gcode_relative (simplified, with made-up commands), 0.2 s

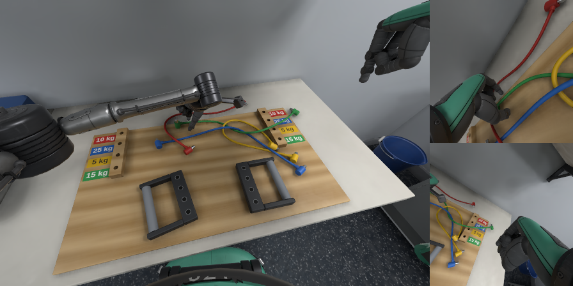R 412 -321 266, -1 0 -100, 100 0 -1, 0, tips 21 44 80, 18 48 125, 6 43 74, -10 40 66, -22 38 60. L 553 52 24, -6 33 -94, -99 -14 1, 21, tips 15 -21 125, 15 -72 126, 6 -43 74, -10 -40 66, -21 -39 59. Base. Camera 135 -6 436, 61 -5 -79, -7 -100 1

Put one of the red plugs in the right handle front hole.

T2 G91 G1 X0.1 Y-0.5 Z17.0 A0.0 B0.0 C0.0 S21.1
